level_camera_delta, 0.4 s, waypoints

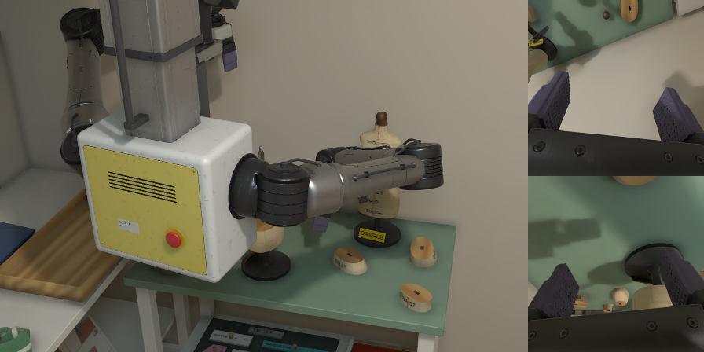R 112 1004 1671, -22 98 4, -6 2 -100, 94. L -145 608 1837, 7 100 6, -64 0 77, 94. Base. Camera 1126, -2 46 89, 100 4 0

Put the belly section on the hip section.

R564528450497579479500 L500500500
